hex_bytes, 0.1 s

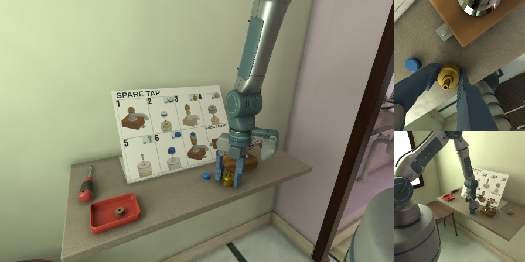R 127 366 528, 0 100 -1, 91 0 -42, 41. Base. Camera 381, 1 36 93, 100 -2 0

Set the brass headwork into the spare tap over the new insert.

82E804755800800800A7D800800800
